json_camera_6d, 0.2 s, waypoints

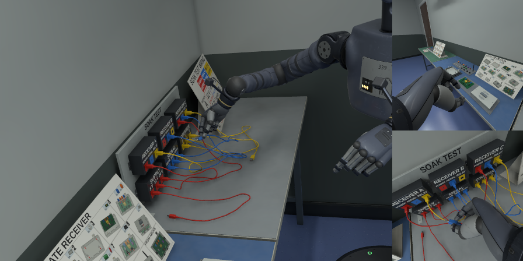R 26 18 1704, -31 92 -22, -45 6 89, 0, tips 17 36 124, 16 58 125, 7 45 63, -10 43 55, -22 42 51. L 333 82 1041, -49 63 60, 62 -23 75, 11, tips 15 -28 124, 15 -65 126, 6 -43 74, -10 -40 66, -22 -39 59. Base. Camera 953, -15 -89 -43
{"right": {"position": [0.026, 0.018, 1.704], "rotation": [-0.835, -0.379, -0.399, -0.453, 0.060, 0.889], "gripper": 0.000, "thumb": [0.017, 0.036, 0.124], "index": [0.016, 0.058, 0.125], "middle": [0.007, 0.045, 0.063], "ring": [-0.010, 0.043, 0.055], "little": [-0.022, 0.042, 0.051]}, "left": {"position": [0.333, 0.082, 1.041], "rotation": [-0.612, -0.740, 0.279, 0.619, -0.229, 0.752], "gripper": 0.011, "thumb": [0.015, -0.028, 0.124], "index": [0.015, -0.065, 0.126], "middle": [0.006, -0.043, 0.074], "ring": [-0.010, -0.040, 0.066], "little": [-0.022, -0.039, 0.059]}, "base": [0.000, 0.000, 0.000]}

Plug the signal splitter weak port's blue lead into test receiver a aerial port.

{"right": {"position": [0.006, 0.024, 1.688], "rotation": [-0.863, -0.426, -0.270, -0.317, 0.042, 0.948], "gripper": 0.000, "thumb": [0.018, 0.045, 0.121], "index": [0.018, 0.049, 0.122], "middle": [0.007, 0.044, 0.063], "ring": [-0.011, 0.042, 0.056], "little": [-0.021, 0.041, 0.051]}, "left": {"position": [0.333, 0.083, 1.041], "rotation": [-0.612, -0.741, 0.278, 0.619, -0.229, 0.751], "gripper": 0.011, "thumb": [0.015, -0.028, 0.124], "index": [0.015, -0.064, 0.126], "middle": [0.006, -0.043, 0.074], "ring": [-0.010, -0.040, 0.066], "little": [-0.022, -0.039, 0.059]}, "base": [0.000, 0.000, 0.000]}
